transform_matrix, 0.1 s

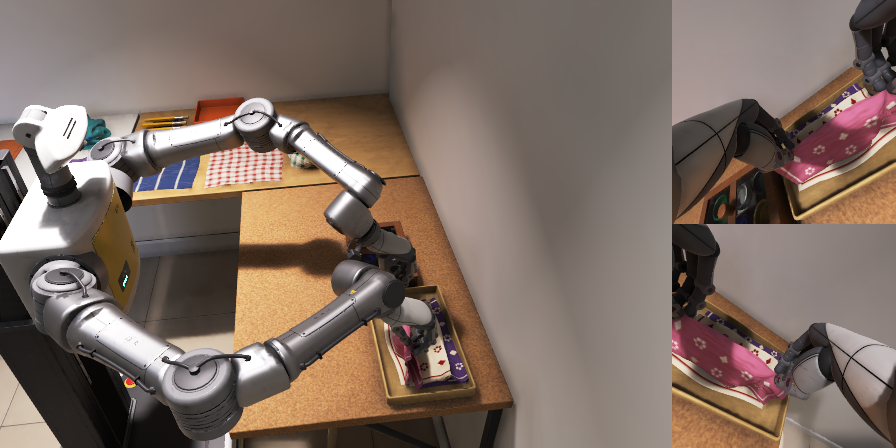R 746 -272 898, 2 0 -100, 100 -2 2, 0, tips 18 46 132, 25 61 134, 6 62 134, -11 59 131. L 751 -98 897, 2 0 -100, -100 2 -2, 0, tips 18 -47 133, 25 -60 135, 6 -58 134, -11 -54 131. Base. Camera 543 -986 1805, 6 78 -63, 99 -11 -4
right matrix: 0.020 1.000 0.018 0.746 1.000 -0.020 0.001 -0.272 0.002 0.018 -1.000 0.898; gripper: 0.000; thumb: 0.018 0.046 0.132; index: 0.025 0.061 0.134; middle: 0.006 0.062 0.134; ring: -0.011 0.059 0.131
left matrix: -0.017 -1.000 0.019 0.751 -1.000 0.018 0.002 -0.098 -0.003 -0.019 -1.000 0.897; gripper: 0.000; thumb: 0.018 -0.047 0.133; index: 0.025 -0.060 0.135; middle: 0.006 -0.058 0.134; ring: -0.011 -0.054 0.131
base: 0.000 0.000 0.000

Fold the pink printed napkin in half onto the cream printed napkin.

right matrix: 0.020 1.000 0.016 0.745 1.000 -0.020 0.001 -0.272 0.002 0.016 -1.000 0.901; thumb: 0.018 0.049 0.131; index: 0.024 0.058 0.133; middle: 0.006 0.061 0.134
left matrix: -0.017 -1.000 0.019 0.750 -1.000 0.017 0.002 -0.098 -0.003 -0.019 -1.000 0.900; thumb: 0.018 -0.053 0.131; index: 0.024 -0.054 0.133; middle: 0.006 -0.056 0.134
